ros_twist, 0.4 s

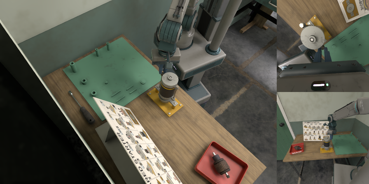R 354 268 185, 0 0 -100, 93 -36 0, 9. Camera 701 711 910, -24 -46 -86, -90 44 1

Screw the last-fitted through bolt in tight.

twist: {linear: {x: 0.013, y: 0.000, z: 0.001}, angular: {x: 0.00, y: 0.00, z: 1.78}}
gripper: {position: 0.024}
